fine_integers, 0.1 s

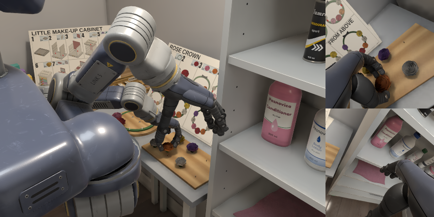R 300 -210 337, 0 0 -100, 91 -42 0, 96, tips 15 -12 123, 21 106 124, 4 106 125, -13 107 122, -28 104 102. L 543 48 56, 0 0 -100, -97 25 0, 35, tips 15 -21 124, 24 -70 125, 7 -70 125, -10 -40 60, -21 -40 54. Base. Camera -132 -530 678, 66 59 -48, 67 -75 0
30028,-21041,33675,26499,16842,-25,9600,1499,-1207,12306,2110,10567,12423,397,10634,12532,-1252,10670,12162,-2813,10437,10222,54302,4764,5615,19278,-24783,73,3463,1482,-2059,12427,2389,-7006,12526,659,-7039,12532,-967,-4023,5961,-2117,-3977,5395,0,0,0

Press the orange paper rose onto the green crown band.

30011,-21045,33687,26499,16843,-27,9600,1492,-1200,12307,2112,10562,12425,393,10631,12533,-1256,10666,12164,-2815,10434,10224,54491,6268,8536,19277,-24789,55,1983,1608,-3146,12253,2343,-6429,12406,641,-6533,12365,-969,-4122,5750,-2095,-4017,5216,1,4,1
